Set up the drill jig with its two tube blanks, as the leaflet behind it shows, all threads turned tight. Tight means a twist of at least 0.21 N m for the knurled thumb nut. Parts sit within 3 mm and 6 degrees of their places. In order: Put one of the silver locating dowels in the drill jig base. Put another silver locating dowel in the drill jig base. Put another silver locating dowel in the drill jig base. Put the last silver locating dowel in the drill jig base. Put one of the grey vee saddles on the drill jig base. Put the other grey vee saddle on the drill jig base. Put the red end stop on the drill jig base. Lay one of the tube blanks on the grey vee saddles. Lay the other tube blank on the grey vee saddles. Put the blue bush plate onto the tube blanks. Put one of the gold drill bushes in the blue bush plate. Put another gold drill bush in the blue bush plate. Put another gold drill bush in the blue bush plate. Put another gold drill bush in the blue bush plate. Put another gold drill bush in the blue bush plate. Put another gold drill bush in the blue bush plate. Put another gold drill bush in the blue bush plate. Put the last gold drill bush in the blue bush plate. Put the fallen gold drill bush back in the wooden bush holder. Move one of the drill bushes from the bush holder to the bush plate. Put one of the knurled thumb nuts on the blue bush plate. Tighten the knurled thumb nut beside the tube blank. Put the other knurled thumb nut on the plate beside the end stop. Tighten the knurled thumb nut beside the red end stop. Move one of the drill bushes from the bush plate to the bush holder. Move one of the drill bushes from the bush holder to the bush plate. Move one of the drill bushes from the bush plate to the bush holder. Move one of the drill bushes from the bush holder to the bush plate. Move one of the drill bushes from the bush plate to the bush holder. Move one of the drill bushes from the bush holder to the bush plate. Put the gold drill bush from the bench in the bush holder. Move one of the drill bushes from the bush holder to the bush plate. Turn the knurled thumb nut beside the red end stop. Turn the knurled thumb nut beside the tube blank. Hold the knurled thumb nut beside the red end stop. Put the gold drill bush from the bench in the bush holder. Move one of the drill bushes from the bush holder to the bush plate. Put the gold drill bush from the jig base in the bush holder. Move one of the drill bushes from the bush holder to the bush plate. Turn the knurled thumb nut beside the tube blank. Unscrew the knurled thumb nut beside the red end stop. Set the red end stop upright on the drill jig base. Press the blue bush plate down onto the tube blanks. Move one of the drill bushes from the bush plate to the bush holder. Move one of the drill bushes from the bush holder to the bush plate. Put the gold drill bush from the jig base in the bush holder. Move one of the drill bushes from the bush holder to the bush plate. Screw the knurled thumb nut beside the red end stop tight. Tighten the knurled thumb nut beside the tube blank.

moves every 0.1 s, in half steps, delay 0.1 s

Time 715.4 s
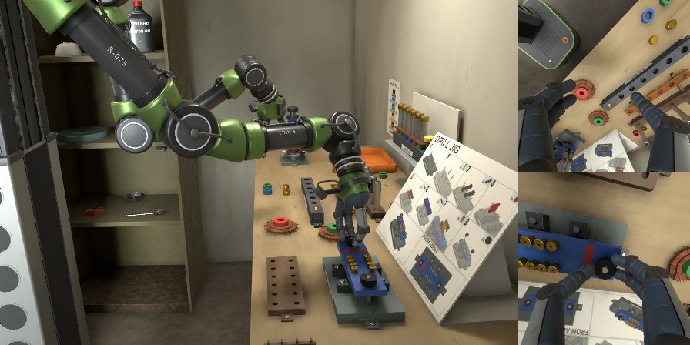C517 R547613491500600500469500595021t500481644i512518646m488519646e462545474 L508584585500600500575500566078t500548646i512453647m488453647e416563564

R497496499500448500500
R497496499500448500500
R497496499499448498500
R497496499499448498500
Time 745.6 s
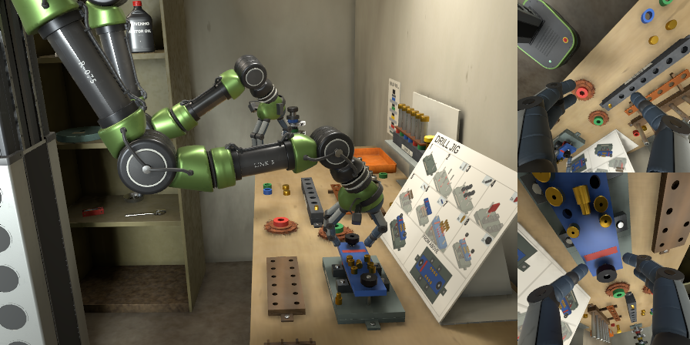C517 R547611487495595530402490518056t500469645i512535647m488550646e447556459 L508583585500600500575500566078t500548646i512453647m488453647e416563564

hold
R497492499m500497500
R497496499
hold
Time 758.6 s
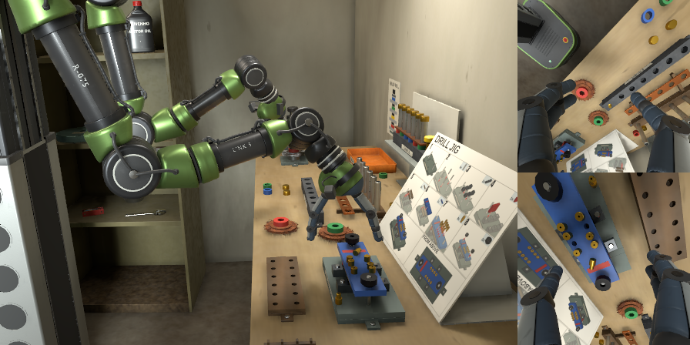C517 R541605480506600498407507535126t500428646i512572648m488571648e439559461 L508583585500600500575500566078t500548646i512453647m488453647e416563564

hold
R514502496501496502500t500504500i500497500m500497500
R528506493503492505500t500512500i500488500m500489500
R538514491504488509500
R536522492502488510500t500510499i500490499m500490499
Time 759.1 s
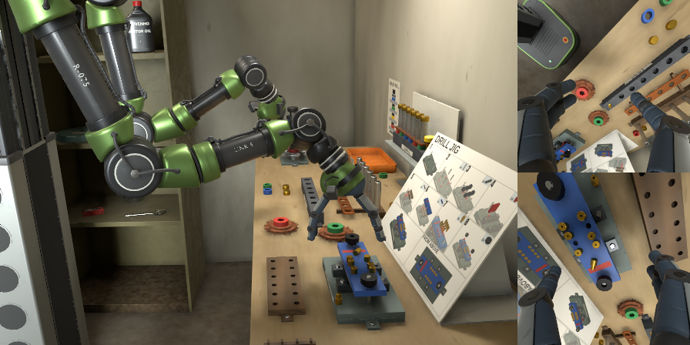C517 R542605480506600498406506534121t500430646i512568647m488568648e440558461 L508583585500600500575500566078t500548646i512453647m488453647e416563564

R525528493502490508500t500511499i500490499m500490499
R514526496t500511500i500489500m500490500
R504518498501496502500t500512500i500488500m500489500
Rt500512497i500488497m500488499
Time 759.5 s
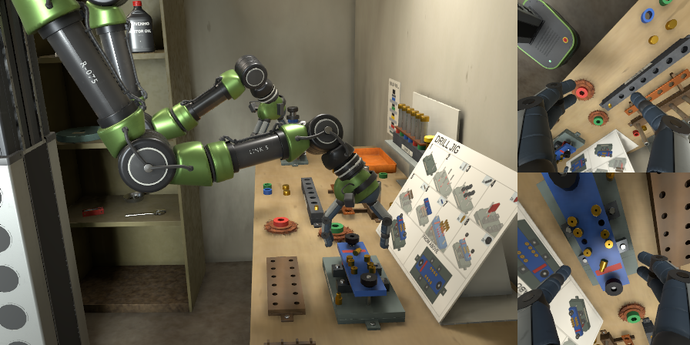C517 R547609479501600499404501528093t500445645i512554646m488555647e446556462 L508584585500600500575500566078t500548646i512453647m488453647e416563564

R497502499t500512493i500488493m500489495
Rt500513486i500487486m500488489
Rt500513487i500488487m500488485
Rt500512491i500489491m500489489
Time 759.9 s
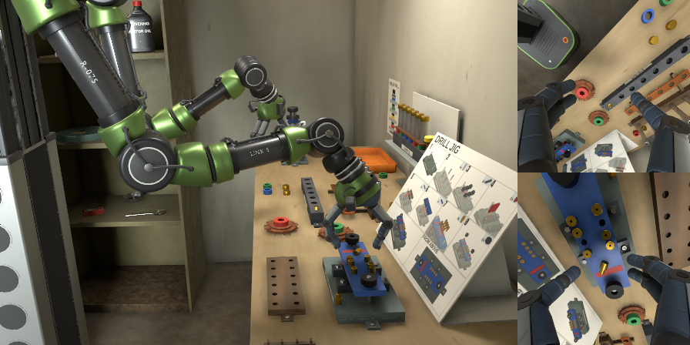C517 R547610479500600500404501527060t500461638i512537639m488539642e446556462 L508583585500600500575500566078t500548646i512453647m488453647e416563564

Rt500511497i500490497m500490495
Rt500510499i500489499m500490498
Rt500506500i500495500m500494500
Rt500505500i500495500m500494500
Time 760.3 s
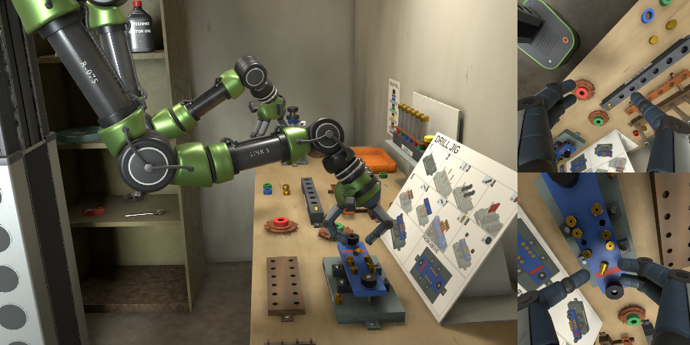C517 R547610479500600500404501527032t500475630i512524631m488526631e446556462 L508584585500600500575500566078t500548646i512453647m488453647e416563564

Rt500501500i500499500m500499500
Rt500504498i500497499m500497499
Rt500501499i500499499m500499499
Rt500504498i500497499m500497499
Rt500506497i500496498m500495498
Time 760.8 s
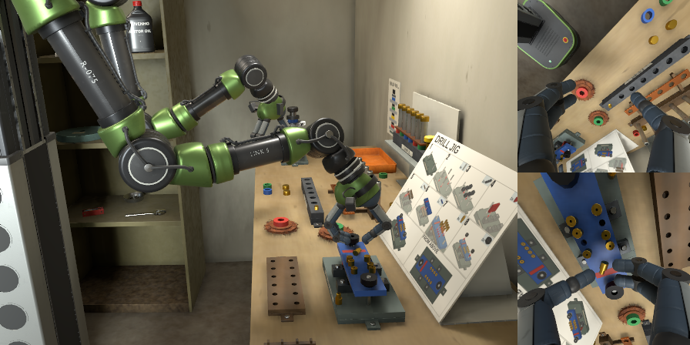C517 R547610479500600500404501527022t500481629i512519630m488520630e446556462 L508583585500600500575500566078t500548646i512453647m488453647e416563564

Ri500496499
Rt500497502i500501501m500500501
hold
hold
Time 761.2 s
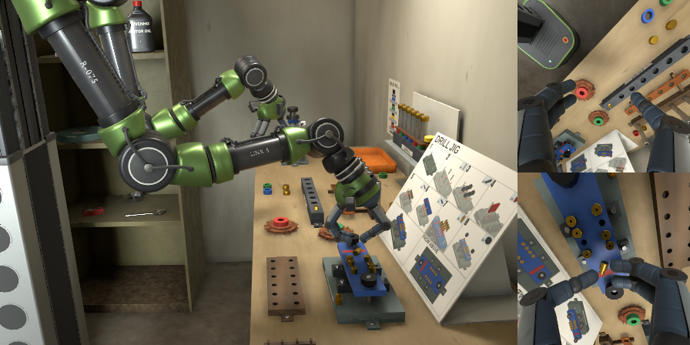C517 R547610479500600500404501527016t500483628i512517630m488517630e446556462 L508583585500600500575500566078t500548646i512453647m488453647e416563564

R498508501
R498516501
R498524501
R498526501
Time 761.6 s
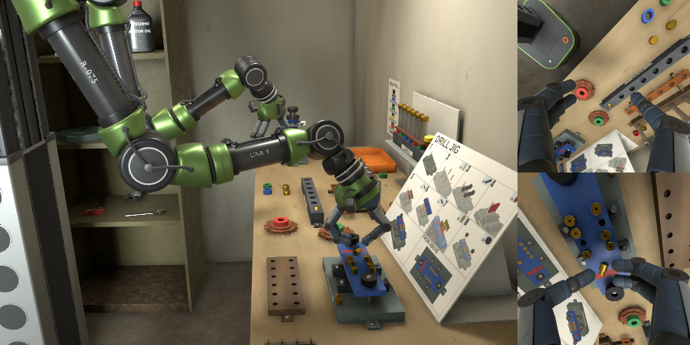C517 R547612479500600500404500527020t500481629i512518630m488518630e446556462 L508583585500600500575500566078t500548646i512453647m488453647e416563564

R499526498
R499526498
R499520498
hold
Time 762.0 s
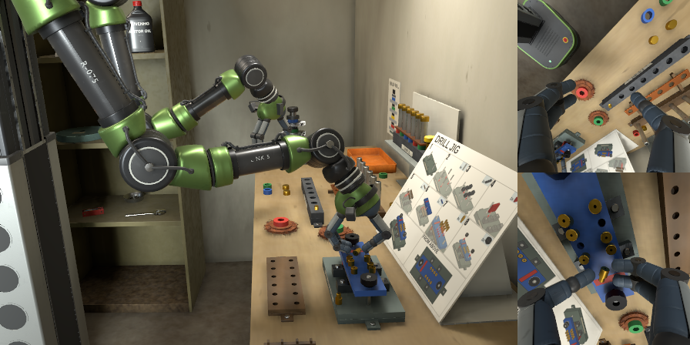C517 R547616479500600500404500527021t500481629i512518630m488518630e446556462 L508583585500600500575500566078t500548646i512453647m488453647e416563564

hold
hold
R497500499
hold
R497500499501500502500
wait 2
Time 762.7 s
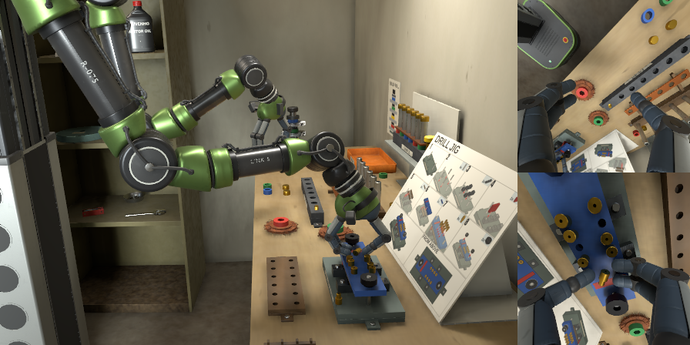C517 R547617479500600500404500527021t500481629i512518630m488518630e446556462 L508583585500600500575500566078t500548646i512453647m488453647e416563564

hold
hold
hold
hold
R497500499
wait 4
Rt500505500i500496500m500495500
hold
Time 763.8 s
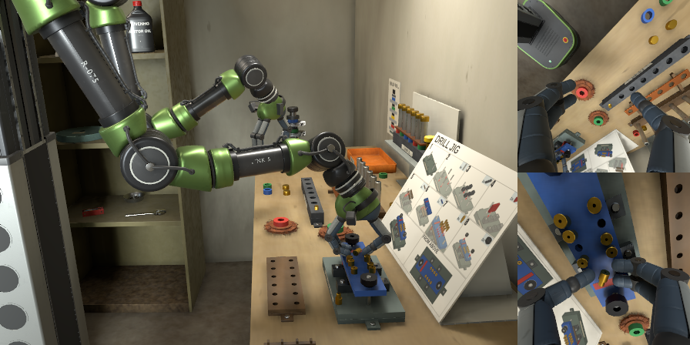C517 R547618479500600500404500527021t500481629i512518630m488518630e447556462 L508583585500600500575500566078t500548646i512453647m488453647e416563564

Rt500505500i500495500m500495500
Rt500505500i500495500m500495500
Rt500505500i500495500m500495500
Rt500505500i500495500m500495500
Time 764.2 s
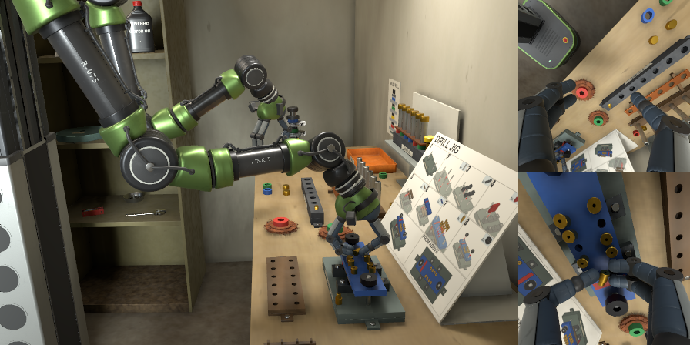C517 R547618479500600500404500527009t500486629i512513630m488513631e447556462 L508583585500600500575500566078t500548646i512453647m488453647e416563564

R498500501t500499500i500495500m500500499
Ri500495500m500500499
Ri500495500
Rt500504498i500500499m500497499
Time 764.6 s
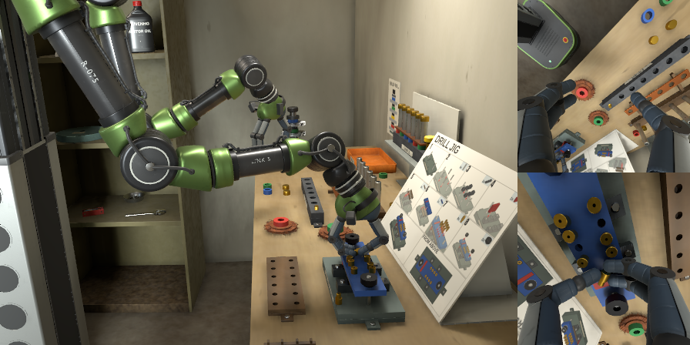C517 R547618479500600500404500527005t500487630i512507630m488512631e447556462 L508583585500600500575500566078t500548646i512453647m488453647e416563564

Rt500505498i500501499m500496499
hold
hold
Rm500496498
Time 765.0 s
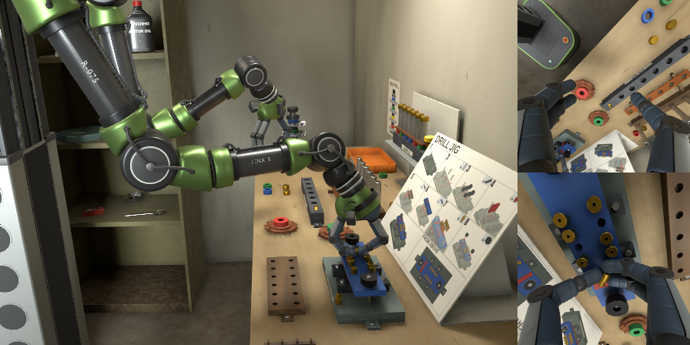C517 R547618479500600500404500527003t500489629i512506629m488512631e447555462 L508584585500600500575500566078t500548646i512453647m488453647e416563564

hold
hold
hold
R499500498
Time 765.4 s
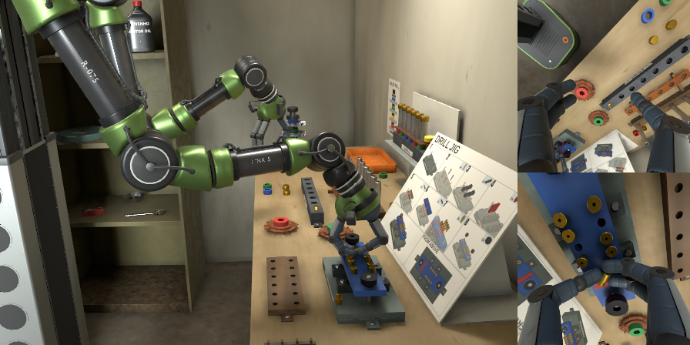C517 R547618479500600500404500527002t500490629i512507629m488512631e447555462 L508583585500600500575500566078t500548646i512453647m488453647e416563564

hold
hold
R497492499
R497484499
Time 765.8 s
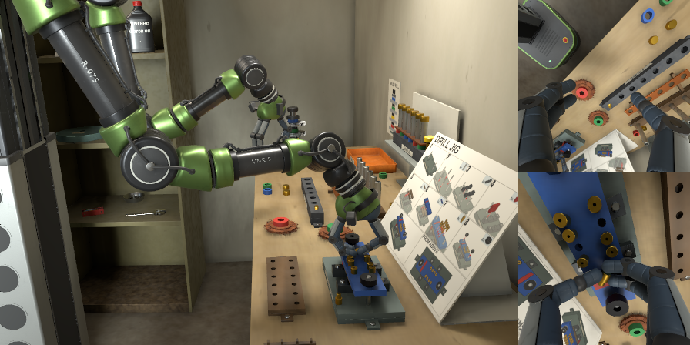C517 R547618479500600500404500527002t500490629i512507629m488512631e447555462 L508583585500600500575500566078t500548646i512453647m488453647e416563564

R497478499
R497474499
hold
hold
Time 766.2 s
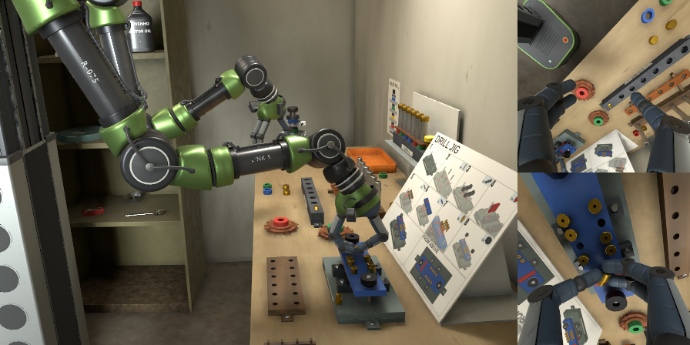C517 R547615479500600500404500527002t500490629i512507629m488512631e447556462 L508584585500600500575500566078t500548646i512453647m488453647e416563564

hold
hold
R496480497502504499500
R488464493502508499500
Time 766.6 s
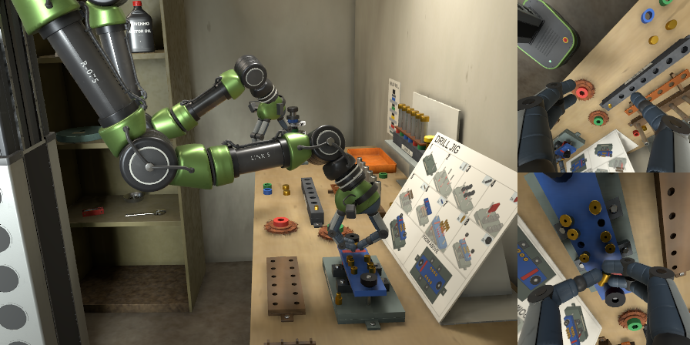C517 R547614479500600500404500527002t500490629i512507629m488512631e447556462 L508583585500600500575500566078t500548646i512453647m488453647e416563564

R461458479502522499500
R430466460500534500500
R400482443500546500500
R384496433500554500500
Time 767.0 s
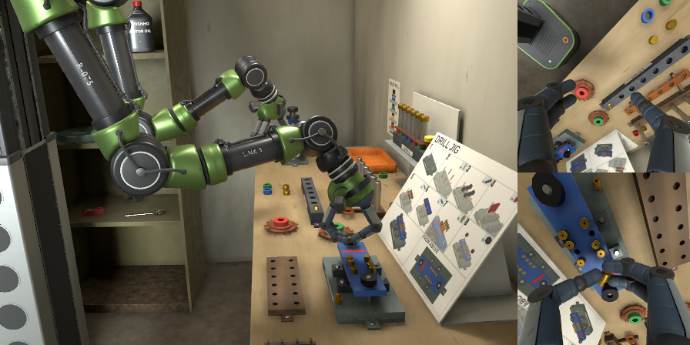C517 R541609476500600501408500538002t500490629i512507629m488512631e443557461 L508584585500600500575500566078t500548646i512453647m488453647e416563564

R376510428500558500500t500502500m500495497
R373522427500560500500
R375532426498560501500
R376542430498560501500
